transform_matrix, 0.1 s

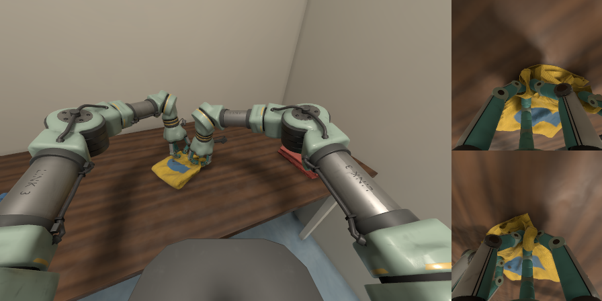R 580 112 832, 15 21 -97, -99 11 -13, 5, tips 0 -10 146, 5 6 146, -10 8 144. L 637 211 826, -6 -6 -100, 28 -96 4, 7, tips 0 13 145, 3 -4 147, -14 -9 142. Base. Head 0 40. Camera 112 1 1292, 76 0 -65, 0 -100 0
right matrix: -0.080 -0.986 0.146 0.580 -0.972 0.110 0.208 0.112 -0.221 -0.126 -0.967 0.832; gripper: 0.005; thumb: 0.000 -0.010 0.146; index: 0.005 0.006 0.146; middle: -0.010 0.008 0.144
left matrix: 0.958 0.279 -0.060 0.637 0.276 -0.960 -0.056 0.211 -0.073 0.037 -0.997 0.826; gripper: 0.007; thumb: 0.000 0.013 0.145; index: 0.003 -0.004 0.147; middle: -0.014 -0.009 0.142
base: 0.000 0.000 0.000
head: 0.000 0.699

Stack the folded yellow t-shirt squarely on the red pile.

right matrix: -0.086 -0.989 0.118 0.586 -0.979 0.106 0.174 0.107 -0.184 -0.101 -0.978 0.825; gripper: 0.033; thumb: 0.000 0.020 0.124; index: -0.028 -0.016 0.110; middle: 0.020 -0.012 0.116
left matrix: 0.958 0.280 -0.060 0.637 0.277 -0.959 -0.056 0.211 -0.073 0.037 -0.997 0.826; gripper: 0.030; thumb: 0.000 -0.017 0.126; index: -0.032 0.019 0.108; middle: 0.013 0.007 0.121
